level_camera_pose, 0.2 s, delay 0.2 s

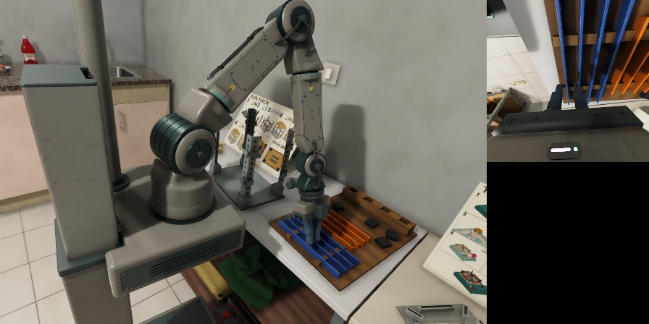R 266 538 589, 20 94 -28, 81 0 58, 21. Base. Camera 604, 5 47 88, 99 -11 0
R567634397520594472581500558021 B500500500

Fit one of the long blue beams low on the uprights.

R566639397519594472582500558021
